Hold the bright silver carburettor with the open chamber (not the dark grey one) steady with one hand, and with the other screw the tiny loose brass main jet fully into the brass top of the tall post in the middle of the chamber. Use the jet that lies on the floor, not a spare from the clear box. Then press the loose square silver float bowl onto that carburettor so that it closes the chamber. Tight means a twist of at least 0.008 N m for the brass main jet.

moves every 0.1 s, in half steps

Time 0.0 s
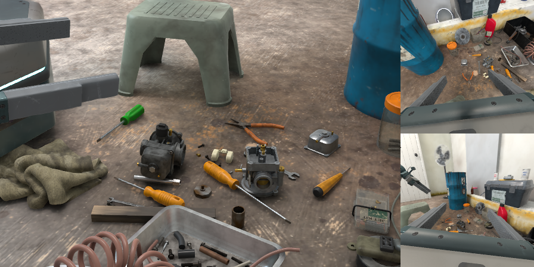C530 R471557391582507556554519418128e336580364 L513562530553574458443495418128e460550631

R500498500 L500498500500500500492
R503502505503500496500 L498504492
R508506512507502492500 L496512479500500500482
R517518521514506484500 L494526461504502503500
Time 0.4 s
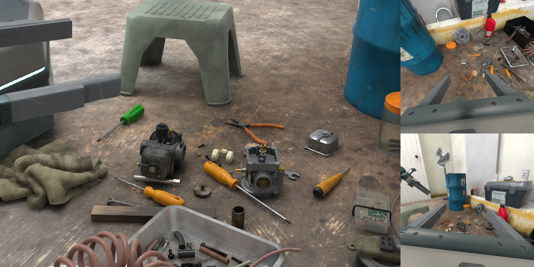C530 R472558392583504556554519418128e337582365 L513563528553574459443495418104e461551630

R527528527522512478500 L490538445508504507481
R538540535529520477500 L487550428515506513500e566556395
R545550540531528478500 L484558419521508516482e573560374
R550560547530536485500 L481564413526510521500e576542370
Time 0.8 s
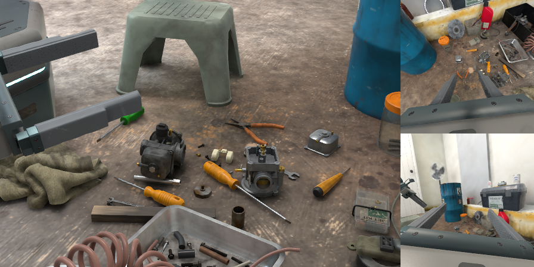C530 R478565398588485545547526416128e339597378 L511572516546581464440498420067e470560615

R554570549528542493500 L481564413529512521483e573510378
R547562544522538500500 L483552430525510519500e559490408
R533544530513528504500 L487536453518508513500e539486440
R519528520505516506500e498486479 L491522473510506511500e523490466
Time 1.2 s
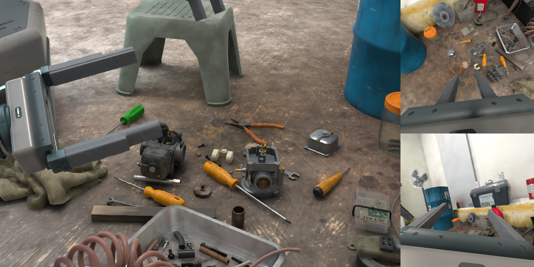C530 R486575405595481524530536411128e339606390 L508581505535590473436502423050e481560598

R513522512501510506500e500482473 L494514483506504508500e514492479
R511518513501508506500e504492487 L495512485505504506500e511494481
R513512516502508504500e510516524 L495512485505504506500e511494481
R512512514501508506500 L496514484505504506500e511494481
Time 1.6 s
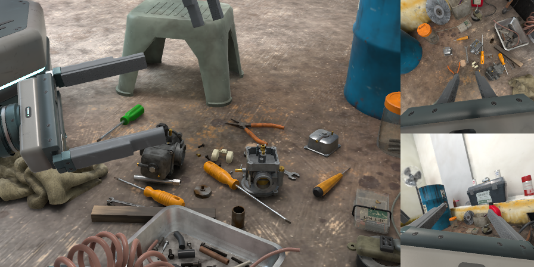C530 R488578407597483519524537410128e339605388 L507583502531592476434502425050e483559595

R511518513502508508500 L496514484505502506500e511492481
R511520508502508508500 L496512484506502504500e513492480
R510518506501508506500e513532558 L496510487506502504500e509494482
Re507512523 L496506493504502503500
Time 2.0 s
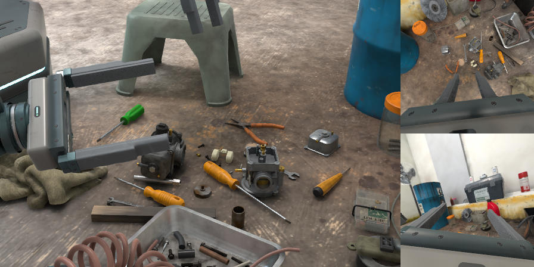C530 R490581408598487515519539410128e342613401 L507586500528594479433503426050e485558591

Re501496493
R506508508496502506500e504496496 L497506495502502504483
R521534528486502521500e528514538 L493530477510506511500e516490470
R536562545474502538500e553520556 L487556457519510520487e529478445
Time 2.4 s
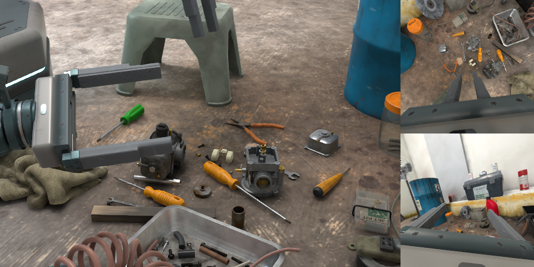C530 R492585411599494514515536408128e343613402 L506589498524595481432503427022e486557590

R542580553462498550500e567510540 L486576449523514524500e534474429
R541582551455492554500 L484586450524514526500e526490422
R538578548453484555500 L485592456523514524500e515510423
R534574546453480555500 L485594461521512523500e512512429
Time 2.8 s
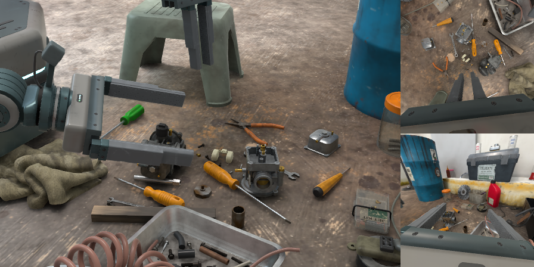C530 R498597419596523516511518402128e355613406 L504601490510599492426502432022e491555577

R529568544459478552500 L488590468516510519500e508510445
R522560540465478547500 L492576475511506513500
R516548532475480539500 L496558482505504506500
R513536525485484532500 L496540488
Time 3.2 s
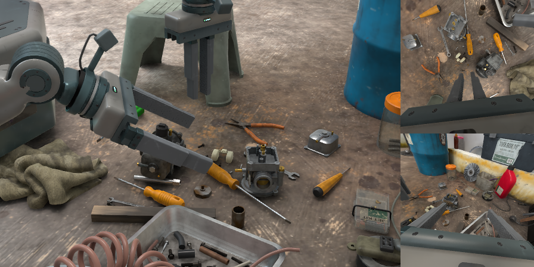C530 R503609426582554519522501402128e370605400 L502616485500600500423500436022e492557569

R508522516491490522500 L499522494
R505514511496494513500
hold
R499502503499498503500
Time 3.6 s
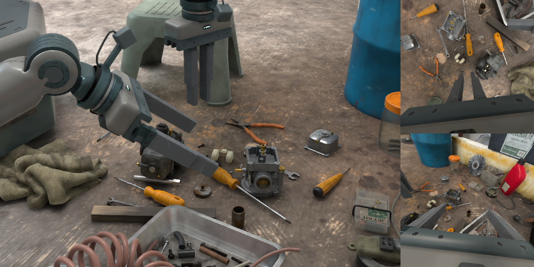C530 R504611428577561520525500403128e375602399 L502619485500600500423500436022e491558568

R498498501
hold
hold
R500498500
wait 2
R500496500 L499496498
hold
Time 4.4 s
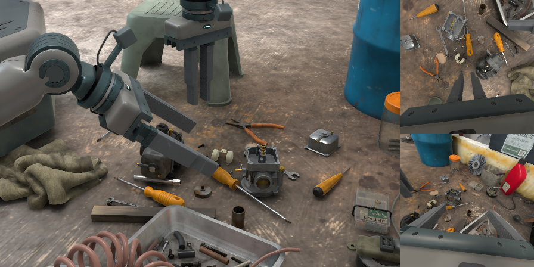C530 R504611428576562520526500403128e376601398 L502618485500600500423500436022e491558568

hold
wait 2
Le505484502
Le513464503
Le519446502
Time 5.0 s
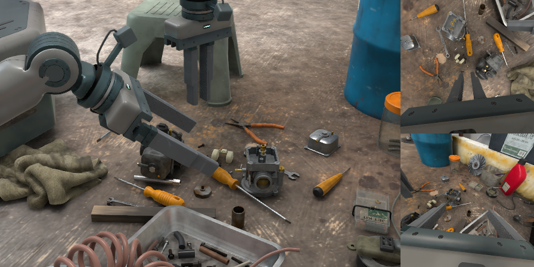C530 R504611428576561520526500403128e376601398 L502618484500600500423500436022e492556568

Le521436503
Le521436501
Le519434502
Le516436496
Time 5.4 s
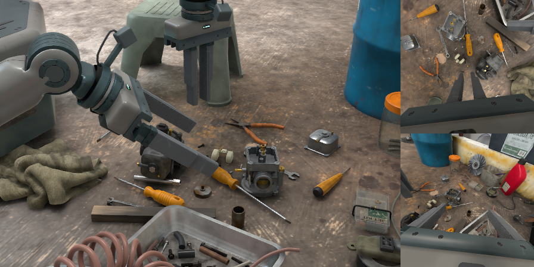C530 R504611428576562520526500403128e376601398 L502618485501600500423501436022e496545569

Le515434495
hold
hold
L498498501
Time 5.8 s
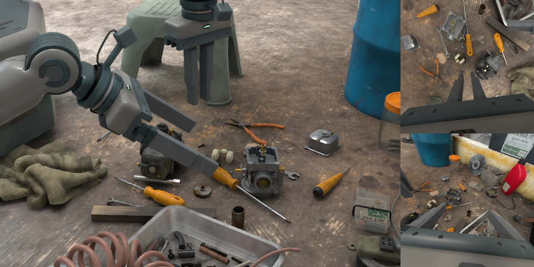C530 R504611428576562520526500403128e376601398 L502618485501600500423501436022e497537568

hold
hold
L498516501500500500491
L497536499
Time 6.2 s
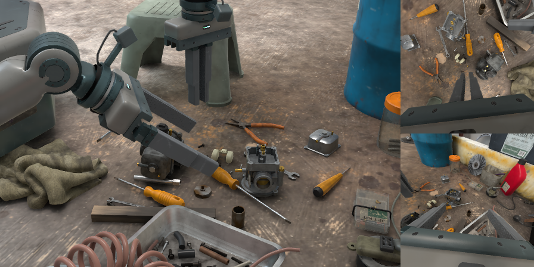C530 R504611428576561520526500403128e376601398 L502619485500600500423500436013e497537568

L496566500
L496584497
L497598499500500500500e490548485
L497602499e489548483
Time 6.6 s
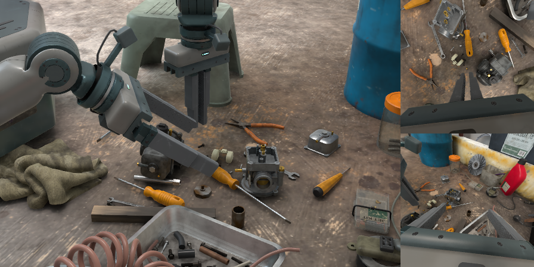C530 R504611428576562520526500403128e376601398 L502632484500600500423500436013e496544567

L500596500
L500586500
L500566500
L498546501
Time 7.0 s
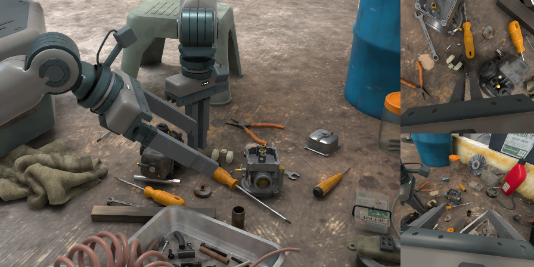C530 R504611428576562520526500403128e376601398 L502648485500600500423500436013e494551564

L500528500
L500518500
hold
hold
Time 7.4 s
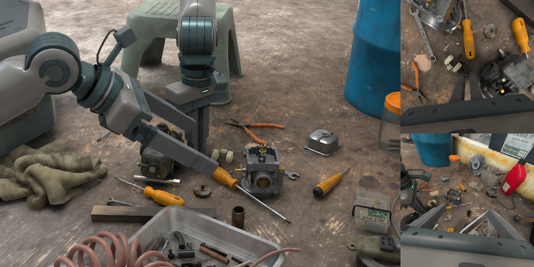C530 R504611428576562520526500403128e376601398 L501651485500600500423500436013e494553563

hold
L500500500500500500494
hold
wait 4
L491496509
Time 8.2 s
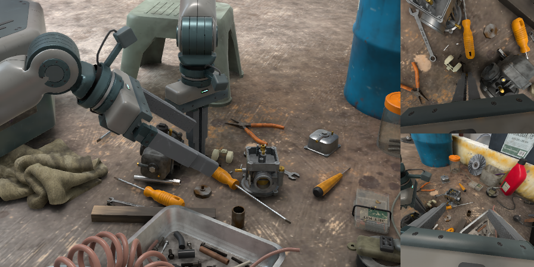C530 R504611428576562520526500403128e376601398 L501651484500600500423500436006e494553563

L484492517
L479494520
L483498515
hold
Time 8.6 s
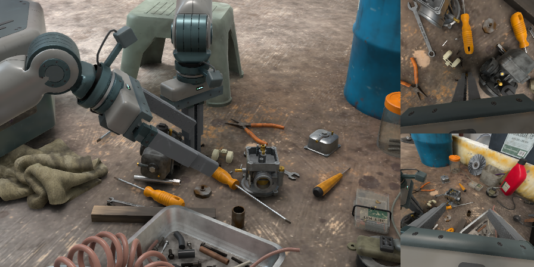C530 R504611428576562520526500403128e376601398 L499651487500600500423500436006e493553566

hold
hold
L498498501500500500510
L498498501500500500508
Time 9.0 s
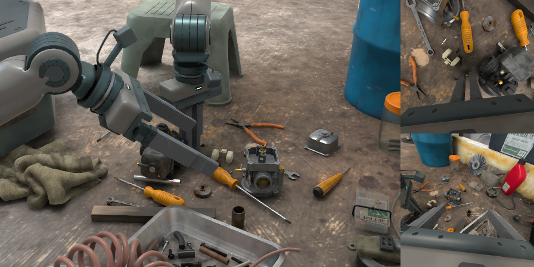C530 R504611428576562520526500403128e376601398 L498651487500600500423500436012e493553567

L500498500
L506490495
L510484488
L513484485
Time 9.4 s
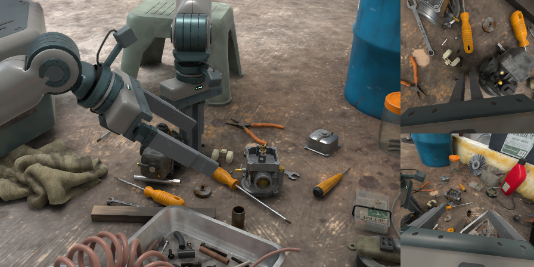C530 R504611428576562520526500403128e376601398 L499651487500600500423500436014e493553566

L513490485
hold
hold
L501498497
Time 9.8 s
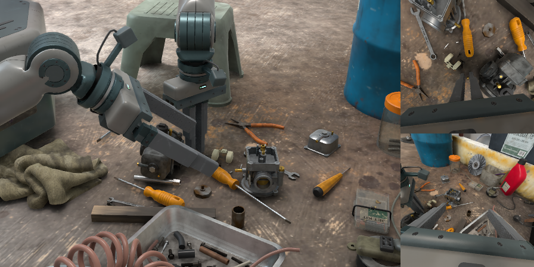C530 R504611428576562520526500403128e376601398 L500649485500600500423500436014e494552564

hold
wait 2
L499502498
L501506497500502500500
L501510497
